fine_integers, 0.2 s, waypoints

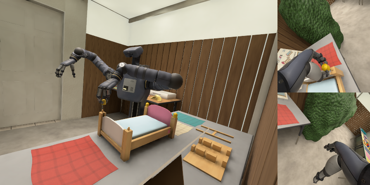R 443 -360 293, 0 0 -100, 100 0 0, 96, tips 15 -12 123, 21 106 124, 4 106 125, -13 107 122, -28 104 102. L 530 82 207, 1 -2 -100, -98 18 -2, 18, tips 15 -28 124, 24 -62 125, 6 -62 125, -10 -43 56, -22 -42 51. Base. Camera 1069 540 390, -90 -41 -16, -44 89 13
44320,-36020,29279,22217,22210,1,9600,1494,-1204,12306,2111,10564,12424,395,10633,12532,-1255,10668,12163,-2815,10436,10223,52997,8175,20659,-20080,24139,-332,1847,1538,-2814,12425,2433,-6163,12546,626,-6157,12523,-1010,-4337,5575,-2185,-4201,5067,0,0,0

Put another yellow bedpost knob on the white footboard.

44325,-36041,29262,22218,22211,2,9600,1492,-1200,12307,2112,10562,12425,393,10631,12533,-1256,10666,12164,-2816,10434,10224,53042,8091,19244,-19992,24162,-660,328,1602,-3800,12166,2329,-5627,12383,616,-5821,12401,-1018,-4301,5579,-2113,-4119,5133,0,0,-2
